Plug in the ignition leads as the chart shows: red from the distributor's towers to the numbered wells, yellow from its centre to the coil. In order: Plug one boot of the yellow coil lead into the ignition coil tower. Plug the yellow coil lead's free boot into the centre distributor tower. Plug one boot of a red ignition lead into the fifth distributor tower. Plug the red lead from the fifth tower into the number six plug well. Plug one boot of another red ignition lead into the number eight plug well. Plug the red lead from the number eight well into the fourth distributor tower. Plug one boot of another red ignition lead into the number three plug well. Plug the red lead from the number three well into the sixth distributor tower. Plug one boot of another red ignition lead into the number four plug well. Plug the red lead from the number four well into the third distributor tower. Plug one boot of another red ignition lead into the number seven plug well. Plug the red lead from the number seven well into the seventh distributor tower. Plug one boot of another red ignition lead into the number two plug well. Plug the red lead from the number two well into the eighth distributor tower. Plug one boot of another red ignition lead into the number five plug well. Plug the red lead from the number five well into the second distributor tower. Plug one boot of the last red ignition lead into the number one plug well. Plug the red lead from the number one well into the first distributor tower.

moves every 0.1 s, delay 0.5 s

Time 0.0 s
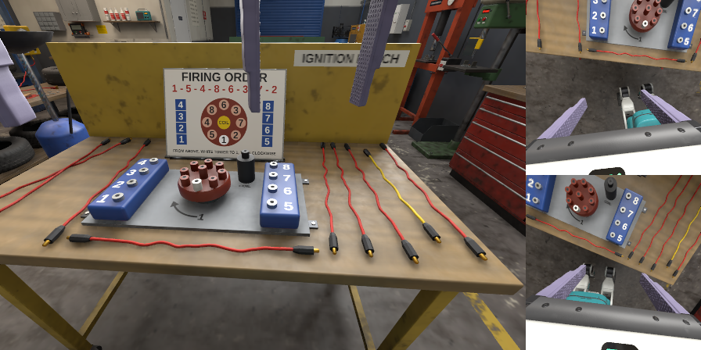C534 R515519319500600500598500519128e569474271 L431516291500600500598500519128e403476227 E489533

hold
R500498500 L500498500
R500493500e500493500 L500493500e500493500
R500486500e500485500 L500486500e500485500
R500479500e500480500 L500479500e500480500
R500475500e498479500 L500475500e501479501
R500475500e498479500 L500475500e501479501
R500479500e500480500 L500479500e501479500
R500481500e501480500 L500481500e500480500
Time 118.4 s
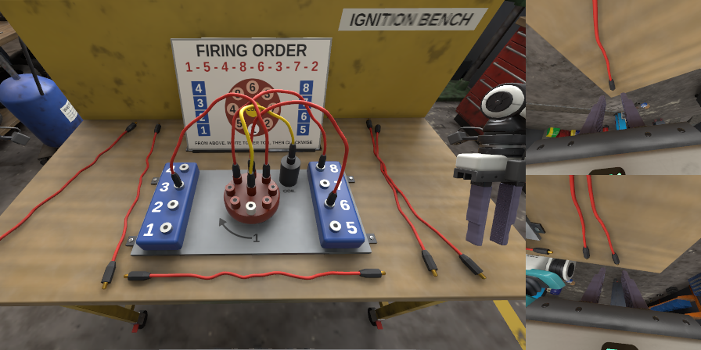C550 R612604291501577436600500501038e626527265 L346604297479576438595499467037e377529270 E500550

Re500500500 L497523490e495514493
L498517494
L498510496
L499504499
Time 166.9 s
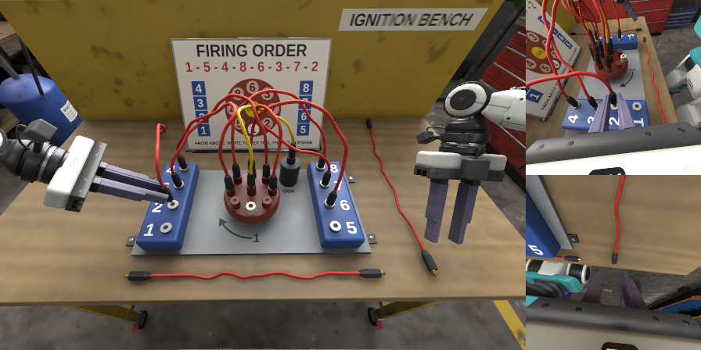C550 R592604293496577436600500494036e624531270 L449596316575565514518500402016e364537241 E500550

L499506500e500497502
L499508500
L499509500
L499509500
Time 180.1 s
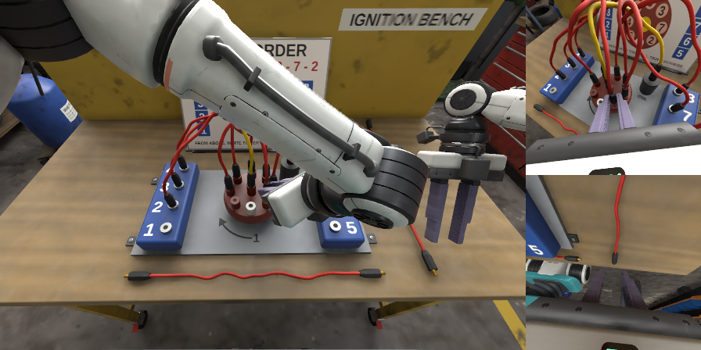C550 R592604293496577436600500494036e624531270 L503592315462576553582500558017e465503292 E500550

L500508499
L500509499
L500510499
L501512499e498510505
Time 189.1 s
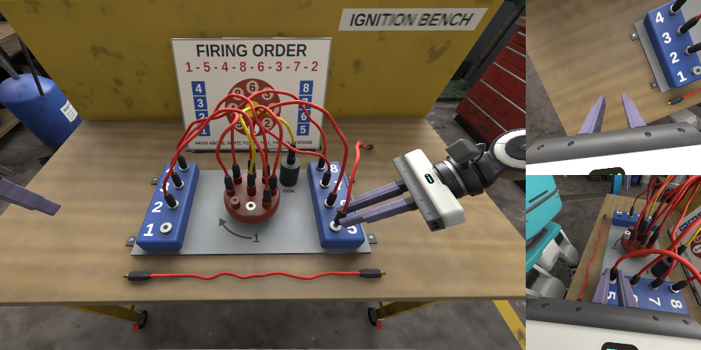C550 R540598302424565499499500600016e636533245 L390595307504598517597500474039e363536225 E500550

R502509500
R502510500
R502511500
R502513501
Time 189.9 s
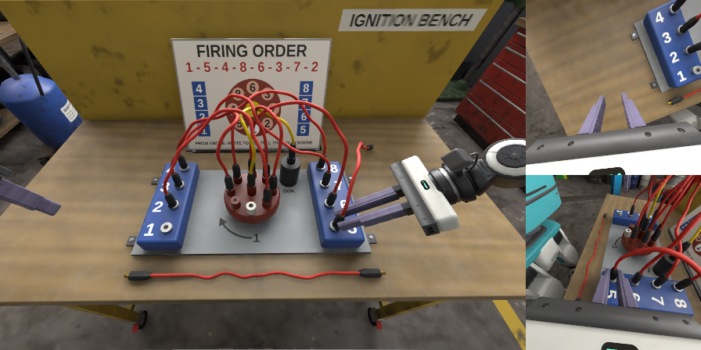C550 R540601302423563499499500600016e636534246 L390595308504598517597500474039e363536225 E500550

hold
hold
hold
hold
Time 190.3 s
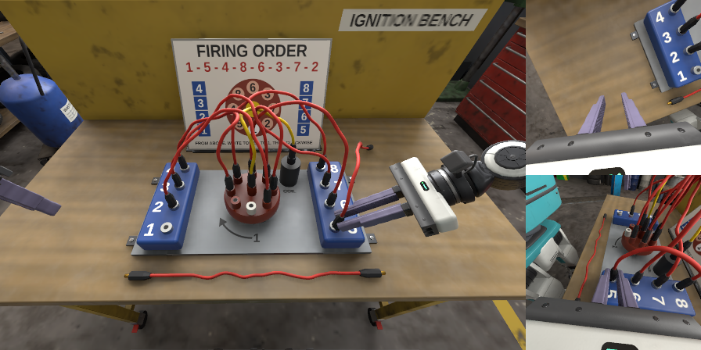C550 R540601302422563499499500600016e635535246 L390595307504598517597500474039e363536225 E500550

R500500500500500500500
hold
hold
hold
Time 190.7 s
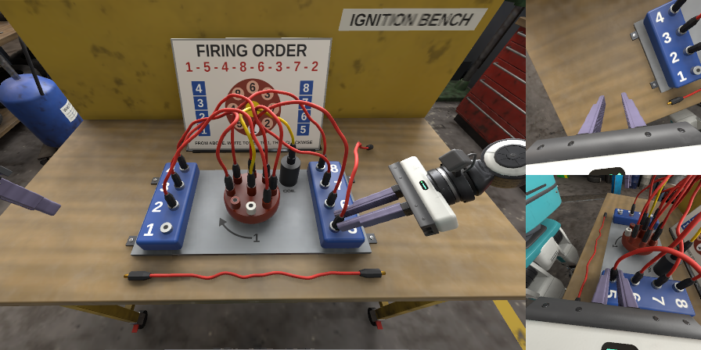C550 R540601302423564499499500600016e635534246 L390595308504598517597500475039e363536225 E500550

hold
R500500500500500500511
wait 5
R503499500500500499500
R508495500500501498500
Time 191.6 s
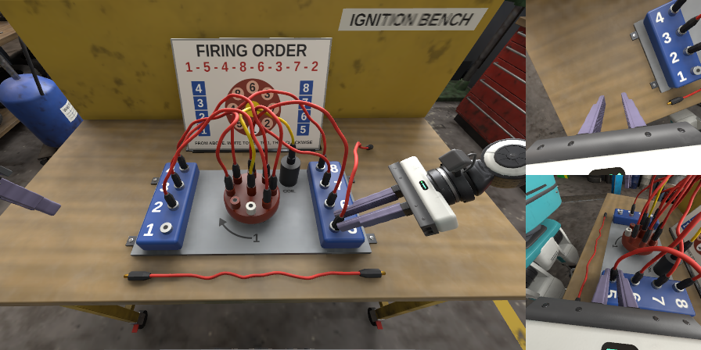C550 R540601302423564499499500600016e635534246 L390595307504598517597500474039e363536225 E500550

R515488502501500498500
R524480505501499497500
R532474511502497494500
R538468518503494490500
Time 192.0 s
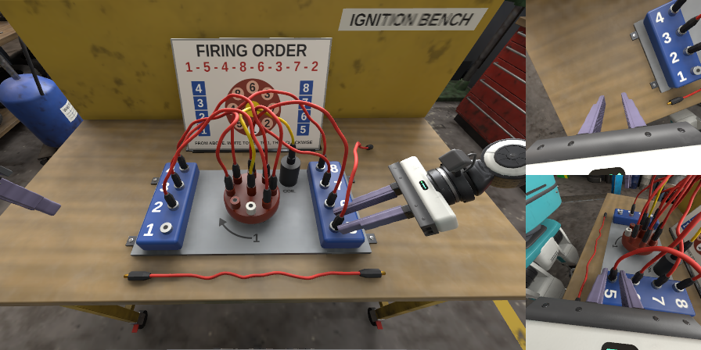C550 R540601302423564499499500600027e635534246 L390595307504598517597500474039e363536225 E500550

R541465525504491486500
R541463530505489483500
R541464533506488481500e487475533
R539467535506487480500
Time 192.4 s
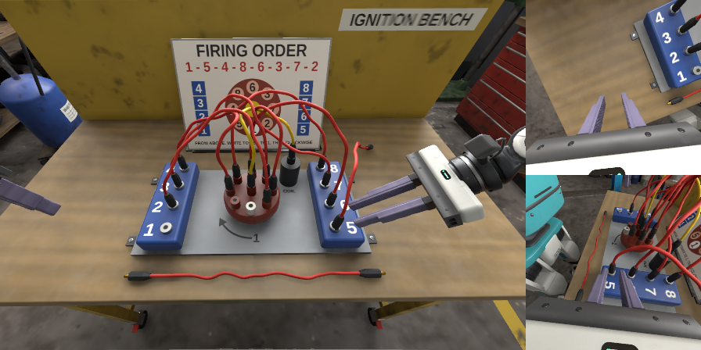C550 R550593304427568499497498600027e637533241 L390595308504598517597500474039e362536225 E500550

R534475537506487479506
R526488539507487478500
R518501543508486476510
R510513546508485475500e467482540
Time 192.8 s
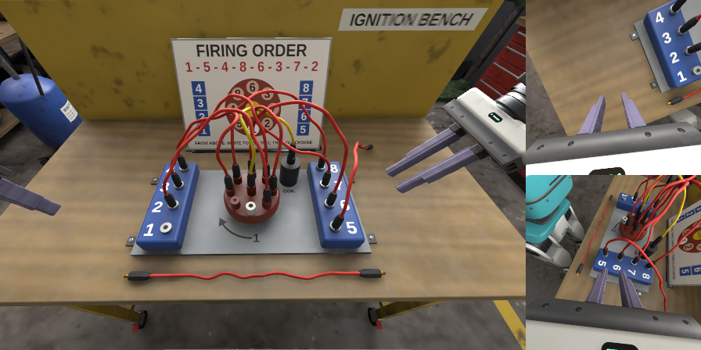C550 R569577316446584495481493598027e633526250 L390595307504598517597500475039e362536225 E500550

R504522548508484474505e464486538
R502525550509483473500e462492536
R502526550510484473500e461497534
R501525549510484474500e460501532
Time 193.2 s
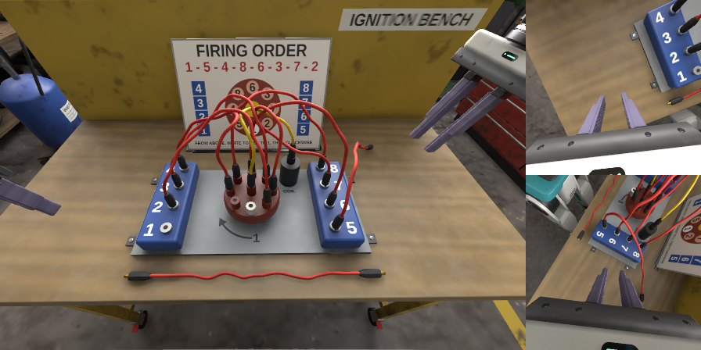C550 R581571333476597496460493591033e624517266 L390595307504598517597500475039e362536225 E500550

R501526547509484476500
R501529541508486479500
R502531532506489483500
R502530522505493489500
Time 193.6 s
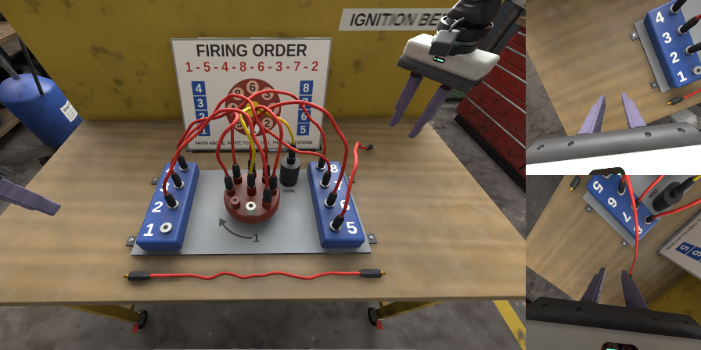C550 R583581354514599506439503579038e607513282 L390595307504598517597500475039e363536225 E500550

R502527513503496494500
R501520506
R501512502
R500505500
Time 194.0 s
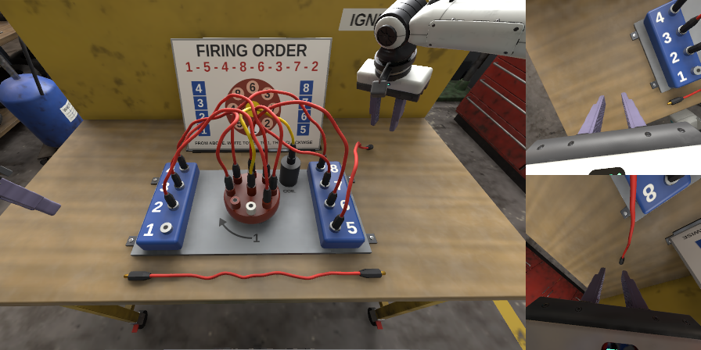C550 R584592371541589521428517567038e593518293 L390595307504598517597500474039e363536225 E500550

hold
hold
hold
R501506501
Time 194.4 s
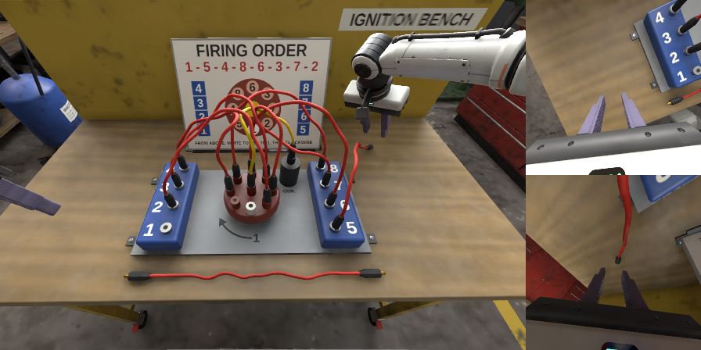C550 R584601374545586524426520565038e590522295 L390595307504598517597500474039e363536225 E500550

R501513503500499501500e498503501
R502522504
R504526505500499501500
R505528505499499501500
R506525504
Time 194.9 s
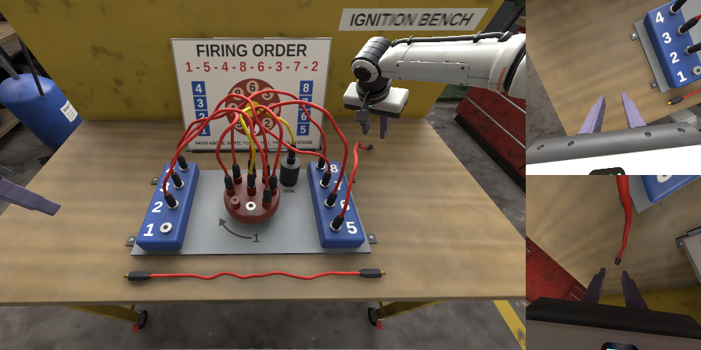C550 R584601374545586525426520565038e591523295 L390595307504598517597500474039e363536225 E500550

R504519503
R503511502
R501505501
hold
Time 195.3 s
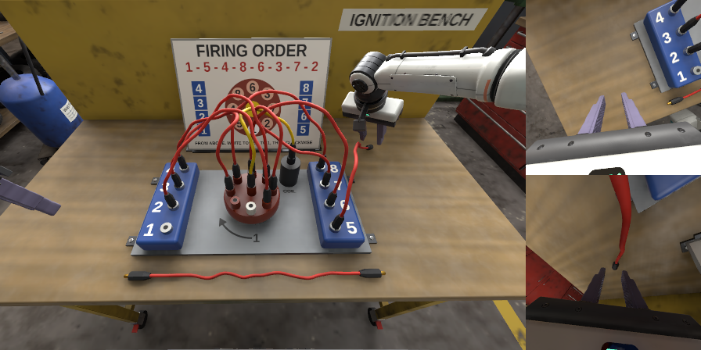C550 R585610376543587525425519564038e589527296 L390595307504598517597500475039e363536225 E500550

hold
R500499500500500500462
hold
hold
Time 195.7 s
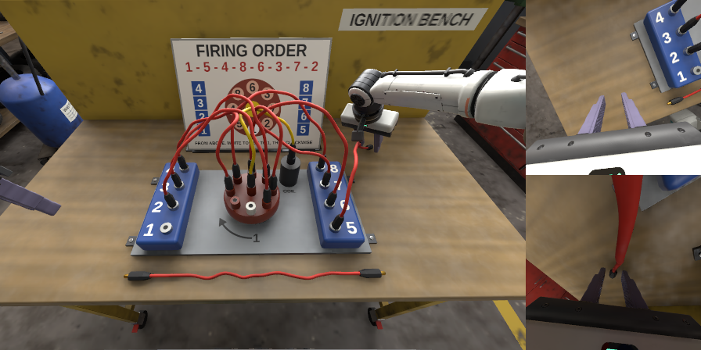C550 R587619377543587524425519563038e588533297 L390595307504598517597500474039e363536225 E500550

hold
hold
hold
hold
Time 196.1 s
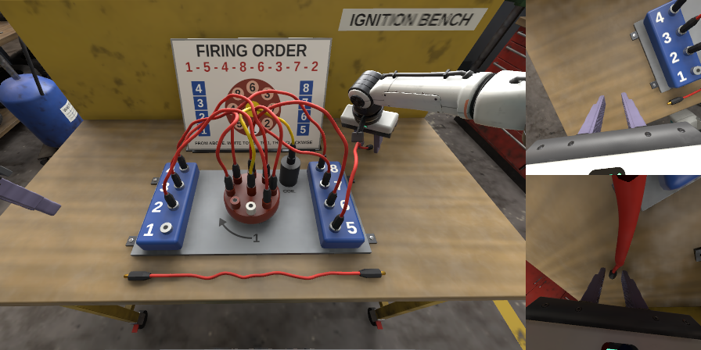C550 R587619377542587525425519563038e588533297 L390595307504598517597500475039e363536225 E500550

hold
hold
hold
Re504504498
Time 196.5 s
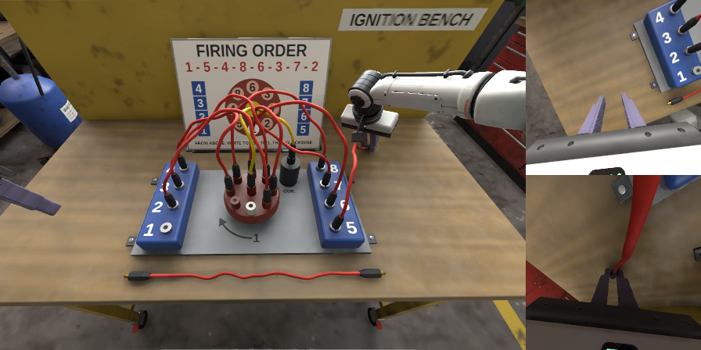C550 R587619377542587525425519563016e588533297 L390595307504598517597500474039e363536225 E500550

Re506508498
R500499500e506509498 Le500500499
R500495500
R500489498501501501500
R497478493502504502500
R494471483503508503500
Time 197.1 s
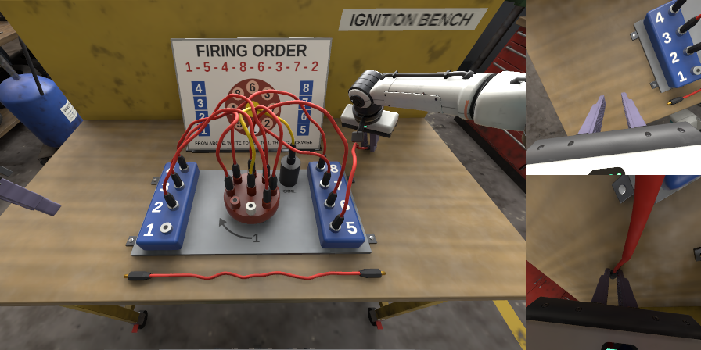C550 R587619377543587524425519563016e588533297 L390595307504598517597500474039e363536225 E500550

R491467471504513506500
R488465460506517508500
R485464452507521510500e529476479
R483465448508524511500
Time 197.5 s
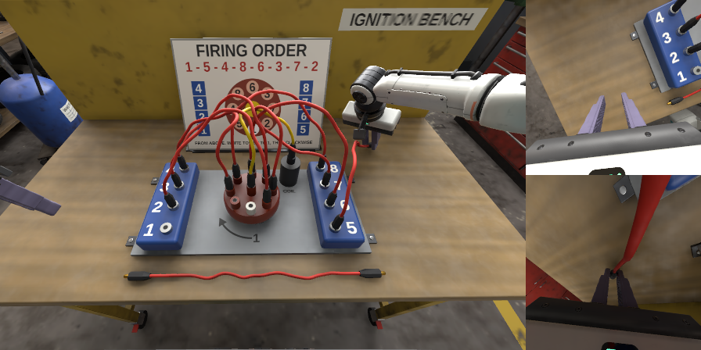C550 R587613376542587525426517565016e592532295 L390595307504598517597500474039e363536225 E500550

R483465446508525511500
R484465446508525511500e522481476
R484464446508524512500e519481476
R484464446507524512500e517484477
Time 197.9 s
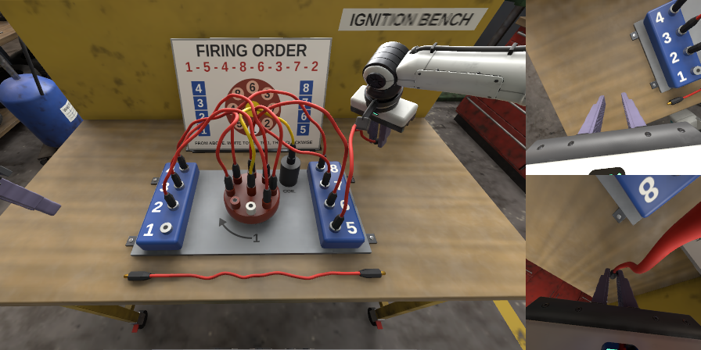C550 R582600363538589525439504579016e601525290 L390595307504598517597500474039e362536225 E500550

R485465447507525511500e514486479
R485466448507525511500e511486480
R484468452508525512500
R483470458508526512500
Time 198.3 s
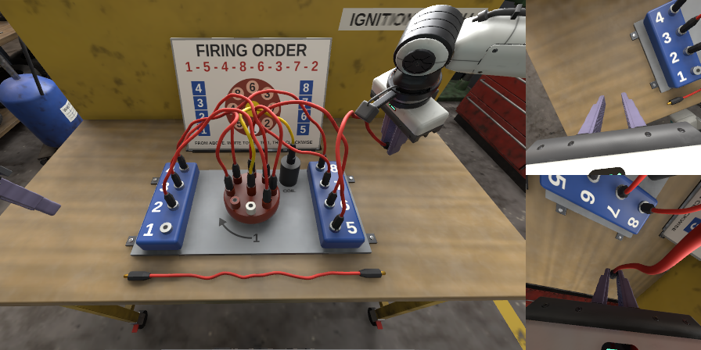C550 R575584340532591526472483595016e612517279 L390595307504598517597500474039e362536225 E500550

R482474465508527512500
R481476469508528513500
R481477471507529513500
R482477472506529512500e491477494
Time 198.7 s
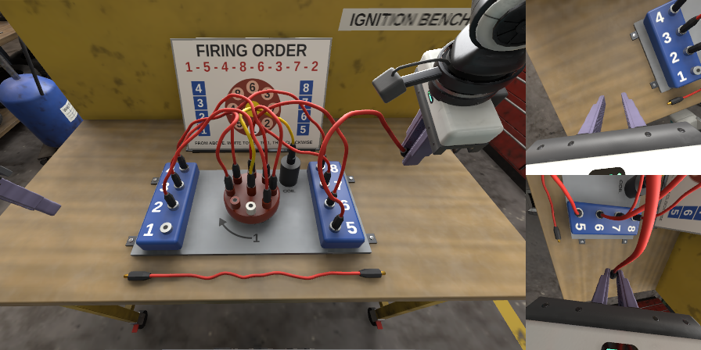C550 R568569317525593528511469594016e619510269 L390595307504598517597500474039e363536225 E500550

R482477473506530511500e488474494
R481478473504530511500e485474495
R481479475501530510500e482474497
R479481479498529508500e478474501
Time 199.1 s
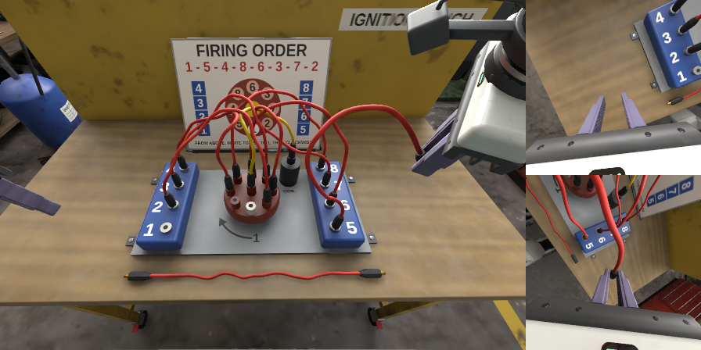C550 R560556301520593532558463572016e619502264 L390595307504598517597500474039e363536225 E500550

R473486488495527506500e470476509
R464490499493524505500e464479515
R454494510496520505500e456480519
R447497517501517504500e450481518
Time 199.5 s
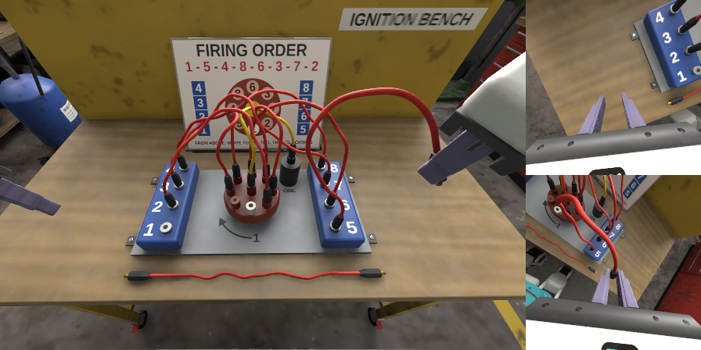C550 R552547290520593530588470536016e613491261 L390595308504598517597500474039e363536225 E500550

R442498521508515503500e445481513
R439499523513513503500e441482506
R438498523516512504500
R438498522518511504500
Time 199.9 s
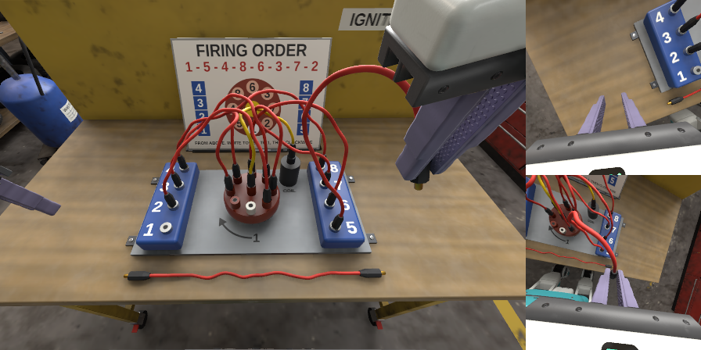C550 R537542288521597515598478504016e597481267 L390595307504598517597500475039e363536225 E500550

R440500521519511504500
R444504520519510505500e445503499
R455514518516507505500e458511506
R469525516513504504500e468513507
